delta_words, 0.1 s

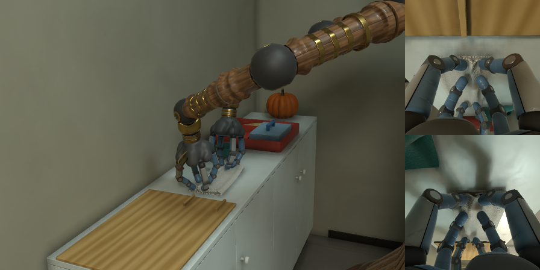R 61 604 1588, -12 96 -25, 35 -20 -92, 35, tips 0 -28 177, 28 0 177, 0 27 179, -27 0 178. L -29 603 1416, 12 96 25, -93 19 -31, 37, tips 0 30 179, 27 0 177, 0 -27 178, -25 0 180. Base. Camera 1391, -1 29 96, 100 4 0

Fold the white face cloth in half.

R left 3 tipaway 0 open 27t500483501i518499502m500511500r489500501 L left 1 up 1 away 3 tipaway 0 open 19t500511499i513501501m500490500r489500499 B500500500
